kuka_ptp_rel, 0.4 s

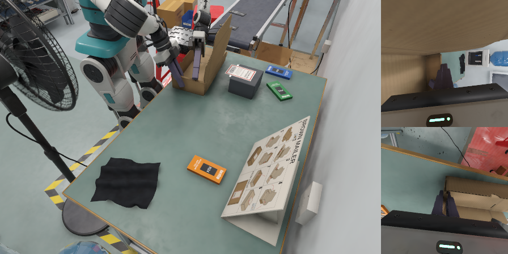R joints 76 26 -126 121 29 -75 -59, 370 -118 758, 44 -3 -90, 7 100 0, 9. L joints 67 23 -113 90 99 -1 55, 427 -117 806, 17 -84 -51, 9 -50 86, 0. Torso joints 393. Base. Camera 664 -867 1390, -21 62 -75, 95 33 0

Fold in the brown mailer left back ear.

R: PTP_REL {A1 0.26, A2 -0.21, A3 0.32, A4 0.16, A5 0.85, A6 -0.49, A7 -0.05}
R: GRIP(0.0)
L: PTP_REL {A1 0.24, A2 8.71, A3 5.55, A4 6.84, A5 -0.83, A6 -8.03, A7 -7.56}
SET_torso({t1 -1.2})
